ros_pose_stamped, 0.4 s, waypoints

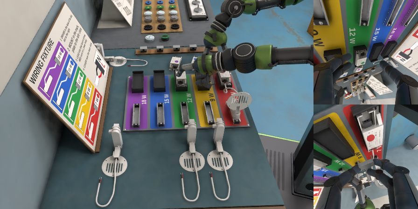R 401 74 97, -25 59 -76, -97 -15 21, 19, tips 0 -19 145, 12 24 147, -12 9 143. L 492 169 107, 57 -28 -77, 81 38 45, 65, tips 0 42 146, 12 -40 147, -12 -40 146. Base. Camera 331 999 764, 24 -68 -69, -95 -31 -3
right_pose: {position: {x: 0.4013, y: 0.0743, z: 0.0974}, orientation: {x: -0.690, y: 0.637, z: 0.313, w: 0.140}}
right_gripper: {position: 0.0185}
right_thumb: {thumb_x: 0.0000, thumb_y: -0.0190, thumb_z: 0.1450}
right_index: {index_x: 0.0115, index_y: 0.0242, index_z: 0.1470}
right_middle: {middle_x: -0.0115, middle_y: 0.0089, middle_z: 0.1429}
left_pose: {position: {x: 0.4924, y: 0.1686, z: 0.1068}, orientation: {x: 0.554, y: 0.761, z: 0.055, w: 0.331}}
left_gripper: {position: 0.0647}
left_thumb: {thumb_x: 0.0000, thumb_y: 0.0415, thumb_z: 0.1456}
left_index: {index_x: 0.0115, index_y: -0.0402, index_z: 0.1467}
left_middle: {middle_x: -0.0115, middle_y: -0.0404, middle_z: 0.1462}
base: {forward: 0.0000, left: 0.0000, turn_left: 0.000}

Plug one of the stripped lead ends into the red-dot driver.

right_pose: {position: {x: 0.3673, y: 0.0809, z: 0.0740}, orientation: {x: -0.689, y: 0.638, z: 0.316, w: 0.138}}
right_gripper: {position: 0.0037}
right_thumb: {thumb_x: 0.0000, thumb_y: -0.0075, thumb_z: 0.1411}
right_index: {index_x: 0.0115, index_y: 0.0061, index_z: 0.1409}
right_middle: {middle_x: -0.0115, middle_y: 0.0086, middle_z: 0.1427}
left_pose: {position: {x: 0.4735, y: 0.2691, z: 0.1265}, orientation: {x: 0.528, y: 0.708, z: -0.063, w: 0.465}}
left_gripper: {position: 0.0651}
left_thumb: {thumb_x: 0.0000, thumb_y: 0.0417, thumb_z: 0.1456}
left_index: {index_x: 0.0115, index_y: -0.0399, index_z: 0.1461}
left_middle: {middle_x: -0.0115, middle_y: -0.0408, middle_z: 0.1468}
